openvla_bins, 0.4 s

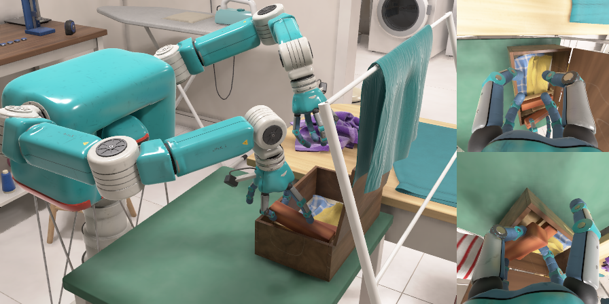R 109 124 1167, 18 81 56, 57 -55 61, 29, tips 0 -22 122, 76 0 121, 0 21 122, -75 0 122. L 221 -32 1319, 30 93 23, 94 -32 10, 44, tips 0 29 123, 29 0 123, 0 -29 123, -29 0 123. Base. Camera 737, -1 -90 -44

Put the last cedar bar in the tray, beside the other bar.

129 136 132 131 127 131 29 128 128 128 128 128 128 128 128 128 128 128 128 128 128 128 128 128 128 90 128 128 128 128 128 128 128 128 128 128 128 128 128 128 128
